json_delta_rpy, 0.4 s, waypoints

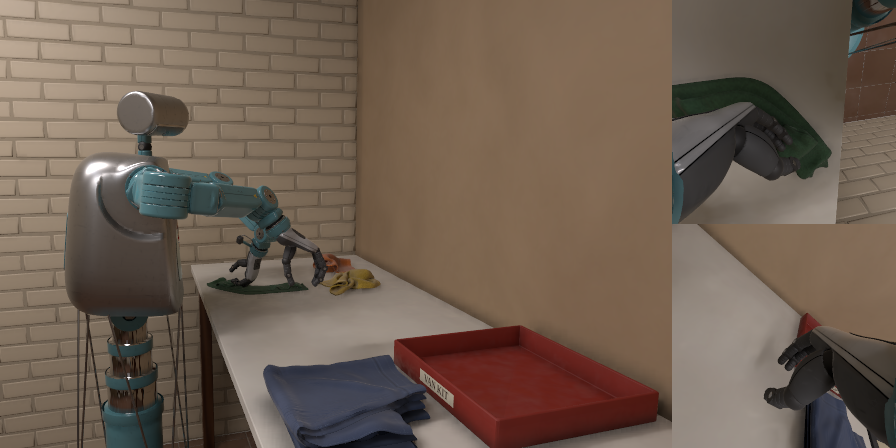R 399 -395 183, 0 0 -100, 98 -21 0, 42, tips 16 19 124, 21 75 125, 4 75 125. L 366 284 50, -52 78 -34, -19 28 94, 22, tips 15 -29 124, 21 -66 125, 4 -65 125. Base. Camera -40 -1695 520, 37 92 -14, 93 -37 1

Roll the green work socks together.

{"right": {"position": {"x": 0.0, "y": -0.1, "z": 0.1}, "thumb": {"thumb_x": -0.1, "thumb_y": 0.1, "thumb_z": 0.0}, "index": {"index_x": -0.4, "index_y": -0.1, "index_z": -0.5}, "middle": {"middle_x": 0.0, "middle_y": 0.2, "middle_z": 0.1}}, "left": {"position": {"x": 3.3, "y": -5.1, "z": 3.1}, "rotation": {"roll": -1.2, "pitch": -0.8, "yaw": -0.1}, "grip": 0.22, "thumb": {"thumb_x": 0.0, "thumb_y": 1.0, "thumb_z": -0.3}, "index": {"index_x": 0.2, "index_y": -0.3, "index_z": 0.0}, "middle": {"middle_x": 0.0, "middle_y": -0.6, "middle_z": -0.3}}, "base": {"forward": 0.0, "left": -0.1, "turn_left": 0.0}}
